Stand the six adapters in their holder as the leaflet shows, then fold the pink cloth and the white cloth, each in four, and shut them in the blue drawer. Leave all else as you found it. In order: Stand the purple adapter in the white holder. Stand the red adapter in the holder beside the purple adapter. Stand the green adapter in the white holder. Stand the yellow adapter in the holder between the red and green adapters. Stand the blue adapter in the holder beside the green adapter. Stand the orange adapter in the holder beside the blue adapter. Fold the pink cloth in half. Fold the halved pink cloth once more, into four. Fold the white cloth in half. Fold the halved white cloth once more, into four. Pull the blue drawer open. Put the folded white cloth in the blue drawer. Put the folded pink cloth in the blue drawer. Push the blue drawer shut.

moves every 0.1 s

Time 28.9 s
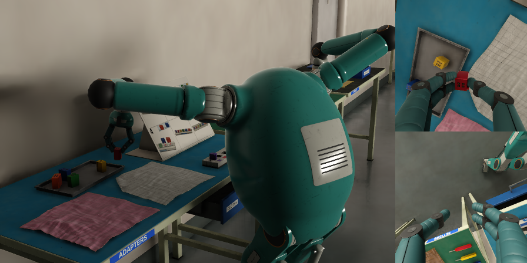C516 R627618777501600500419500441040t500471645i512528646m488528646e673542720 L428637703482598503597518485018t500519645i512484646m488484646e428570627

L557500519500507499500e498503528
L556498520501507499500
L557502519500507498500
L557500519500507499500
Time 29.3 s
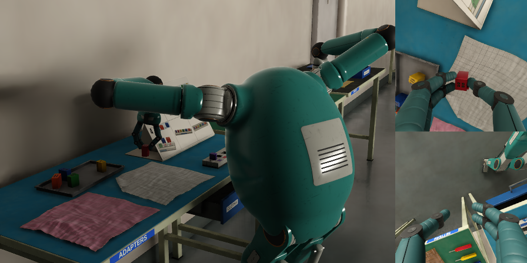C516 R627618777501600500419501441040t500471645i512528646m488528646e673542721 L452636712483598505595518475018t500519645i512484646m488484646e427572640

L557498519500508499500
L558498519500508499500
L557498519500507499500e513504551
L557498520500507499500e518502554
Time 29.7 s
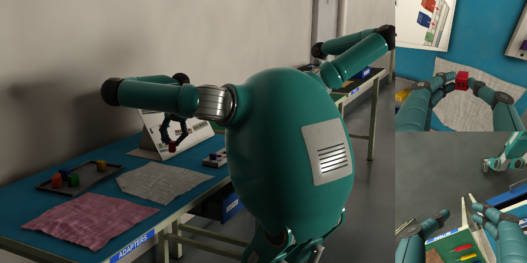C516 R627618777501600500419501441040t500471645i512528646m488528646e673542721 L477635720484598507592517464018t500519645i512484646m488484646e431575662

L556497519500507499500
L557498518500507499500
L557501519500508499500
L555507519499507499500
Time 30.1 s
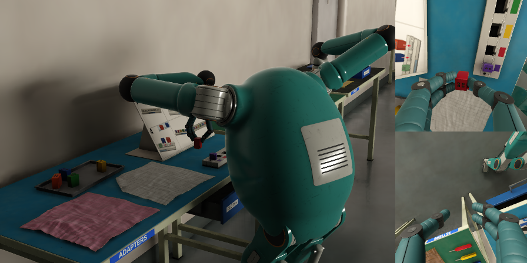C516 R627618777500600500419501441040t500471645i512528646m488528646e673542720 L502636728486599508587516454018t500519645i512484646m488484646e442577684

L550515516500507499500
L542519514501506499500
L530518510500504499500
L518513506500503499500
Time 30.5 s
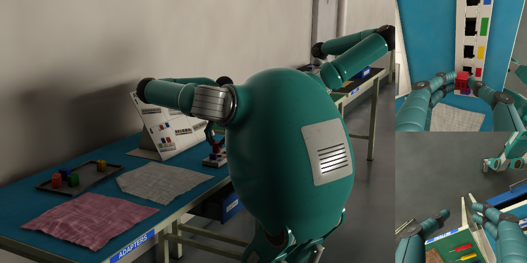C516 R627618777500600500419501441040t500471645i512528646m488528646e673542721 L518643733487599509584516448018t500519645i512484646m488484646e456582699

L509507502
hold
L500500500
hold
hold
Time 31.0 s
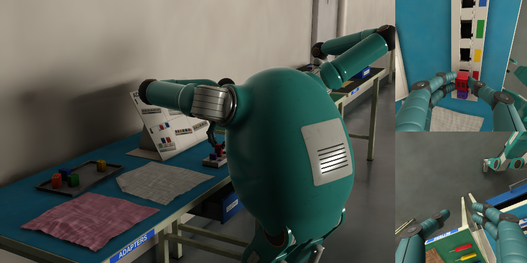C516 R627618777500600500419500441040t500471645i512528646m488528646e673542720 L519644734488599509583515447018t500519645i512484646m488484646e457584700

L499502500
L499505501499499501500
L500505501
L501504500
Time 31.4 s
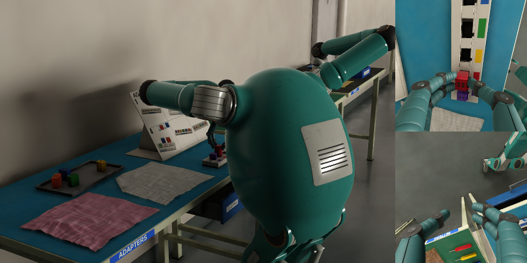C516 R627618777500600500419500441040t500471645i512528646m488528646e673542720 L519646734487599508584516448018t500519645i512484646m488484646e458584700

L500504499
L500504499
L500506500
L500508500
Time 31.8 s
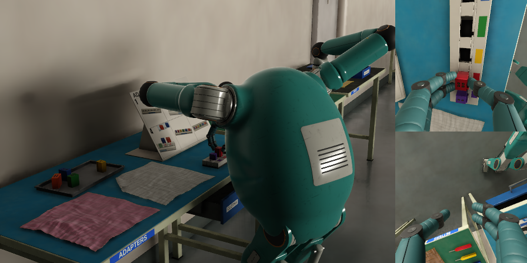C516 R627618777500600500419501441040t500471645i512528646m488528646e673542720 L519648734487599508584516448018t500519645i512484646m488484646e458586700

L500509500
L500508500
L500505500
hold
hold
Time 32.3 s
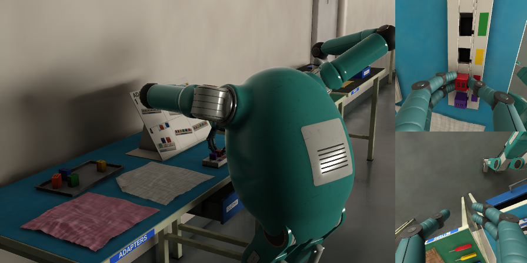C516 R627618777500600500419501441040t500471645i512528646m488528646e673542720 L519650734487599508584516448019t500520645i512484646m488483646e458587700

Lt500496498i500503499m500503499
Lt500501500i500501500m500501500
Lt500502500i500498500m500499500
Lt500503500i500497500m500497500
Lt500503500i500496500m500496500
Lt500506500i500493500m500493500
Lt500504500m500494500
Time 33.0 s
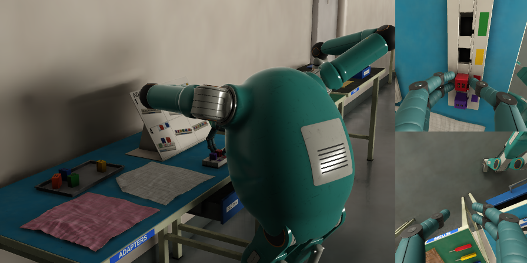C516 R627618777500600500419500441040t500471645i512528646m488528646e673542721 L519651734487599508584516448027t500524645i512479646m488479646e458588700

hold
Li500498500
Lm500499500
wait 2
L500495500
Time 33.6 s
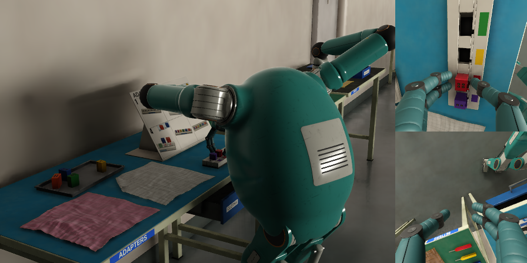C516 R627618777500600500419501441040t500471645i512528646m488528646e673542720 L519651734487599508584516448034t500526645i512475646m488475646e458587700

L500487500
L496479499500499500500t500504500i500496500m500496500
L489475495500497500500
L476477489499493499500
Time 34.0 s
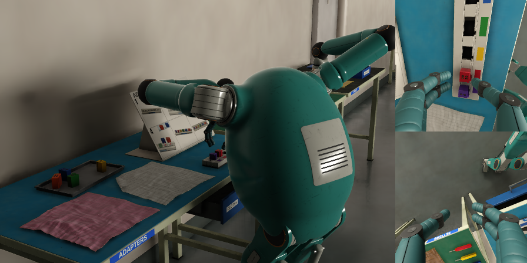C516 R627618777500600500419500441040t500471645i512528646m488528646e673542720 L517643733487599508585516449039t500529645i512473646m488472647e456583699

L462482483499488499500
L452489479499484499500e464489461
L448495477499483498500
L447498476499483498500
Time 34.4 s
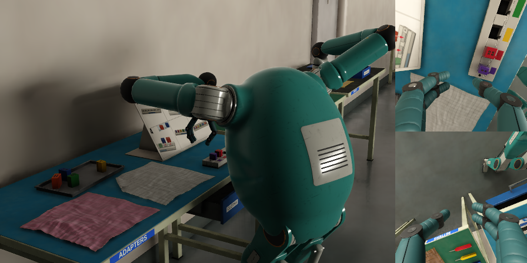C516 R627618777500600500419500441040t500471645i512528646m488528646e673542720 L498637724488599504594513468041t500530645i512471646m488471647e441578683

L446501475499483499500
L446501475499483499500
L447501476499483498500
L447501476500483498500
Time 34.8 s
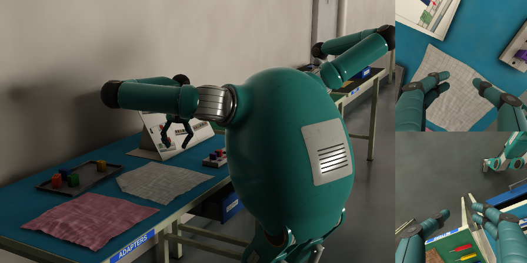C516 R627618777500600500419500441040t500471645i512528646m488528646e673542721 L475637714490600500599510493041t500530645i512471646m488471647e430577658

L447501476500483499500e490490445
L446500475500482499500e495487447
L447499476500483499500e499487452
L446499475500483499500
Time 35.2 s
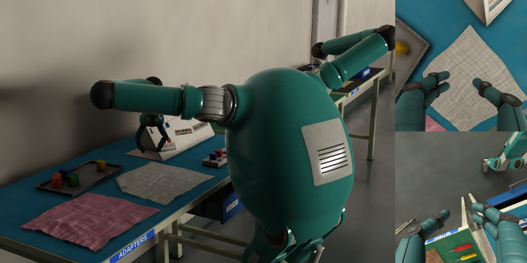C516 R627618777500600500419500441040t500471645i512528646m488528646e673542721 L452637703493600499598507519041t500530645i512471646m488471647e427572635

L447500475500483499500
L447499475501483499500
L447499475501483499500
L447499476500483499500
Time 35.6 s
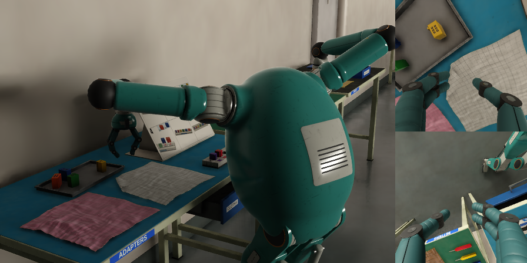C516 R627618777500600500419500441040t500471645i512528646m488528646e673542720 L429637692496600498590505544041t500530645i512471646m488471647e430568619

L447499476500483499500
L448500475501483499500
L448502475501483499500
L450505476501484499500
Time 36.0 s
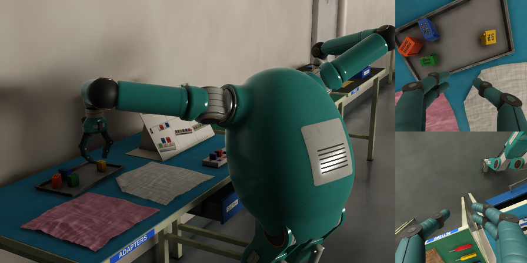C516 R627618777500600500419500441040t500471645i512528646m488528646e673542720 L406637682499600498575502566041t500530645i512471646m488471647e431567613

L454508479501485500500
L463509483501488500500e500500502
L476508488501492500500e499500503
L486504493500495501500
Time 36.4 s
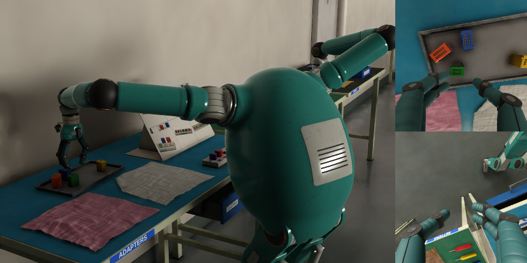C516 R627618777500600500419501441040t500471645i512528646m488528646e673542721 L390640674500600500562499578041t500530645i512471646m488471647e431568614

L495503497
hold
hold
hold
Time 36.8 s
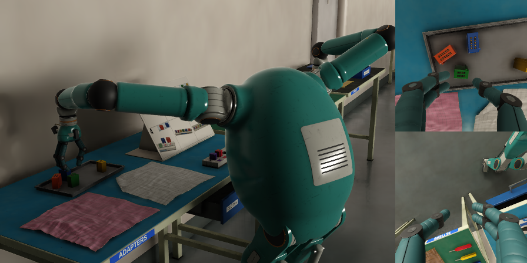C516 R627618777500600500419501441040t500471645i512528646m488528646e673542720 L388641674500600500561500579041t500530645i512471646m488471647e431568614

hold
L500508501
L501515502500501500500
L501517502
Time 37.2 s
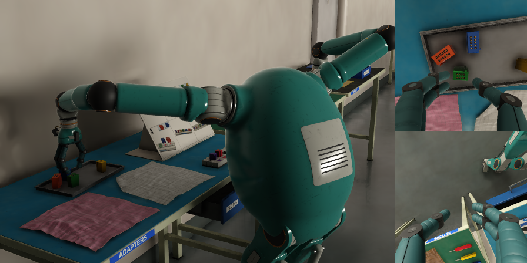C516 R627618777500600500419501441040t500471645i512528646m488528646e673542720 L388644674500600500561500579041t500530645i512471646m488471647e430569615

L500513501
L500511500
L500509500
L500506500
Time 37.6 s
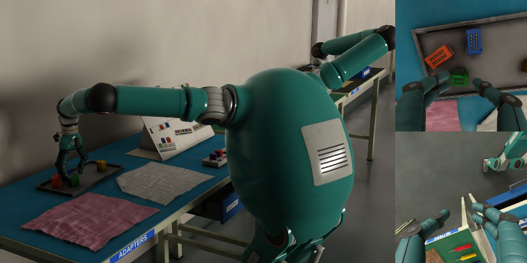C516 R627618777500600500419500441040t500471645i512528646m488528646e673542720 L389649674500600500561500579041t500530645i512471646m488471647e430571616

L500502500
hold
Lt500496500i500504500m500504500
Li500505500m500505500
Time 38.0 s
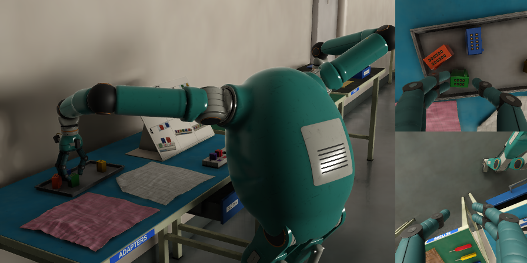C516 R627618777500600500419500441040t500471645i512528646m488528646e673542720 L389650674500600500561500579038t500528645i512473646m488473647e430571616

Lt500495500m500505500
Lt500496500i500505500m500505500
Lt500496500i500505500m500505500
Lt500499500i500500501m500501500
Lt500496499i500502499m500502499
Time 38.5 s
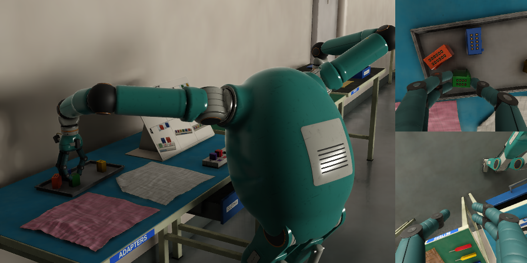C516 R627618777500600500419501441040t500471645i512528646m488528646e673542720 L389650674500600500561500579032t500525646i512476647m488477647e430571616

Lt500493498i500504498m500504498
L500499500t500491497i500506498m500507498
L500493500
L500485500i500507498
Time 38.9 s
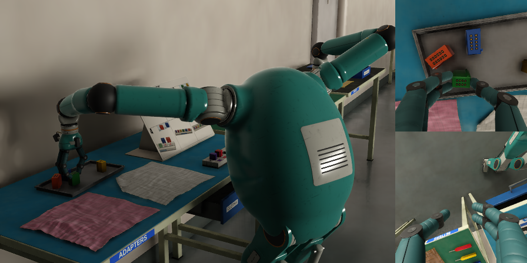C516 R627618777500600500419501441040t500471645i512528646m488528646e673542720 L388648675500600500561500579030t500524645i512477646m488477646e430571616

L500476500t500492498
L500471500
L500474500
L500483500
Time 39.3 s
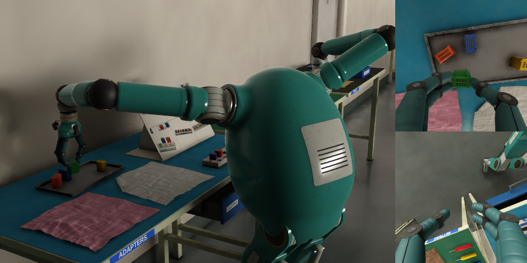C516 R627618777500600500419501441040t500471645i512528646m488528646e673542720 L389637674500600500562500579030t500524645i512477646m488477646e431568614

L500491500
L500497500
hold
hold
hold
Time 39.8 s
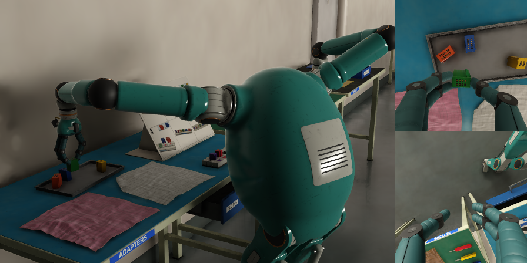C516 R627618777500600500419500441040t500471645i512528646m488528646e673542720 L389636674500600500561500579030t500524645i512477646m488477646e431567614

L508500505500505500500
L519500511500511500500
L531500518500518500500
L541500524500525500500
